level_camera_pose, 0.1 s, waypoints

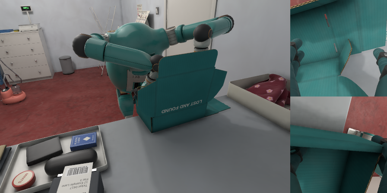R -22 419 692, -26 95 16, -58 -29 76, 114, tips 0 -66 146, 12 64 147, -12 66 146. L 233 338 752, 1 100 -1, 100 -1 9, 125, tips 0 72 146, 12 -70 147, -12 -70 147. Base. Camera 1238, -2 46 89, 100 4 0
R494605423474595516442471576114t500500500i500500500m500500500 L558585438501600499600499509125t500500500i500500500m500500500 B500500500

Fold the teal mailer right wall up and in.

R494609423470593521443465575124t500488497i500497501 L561585442500600500599500489125t500501500
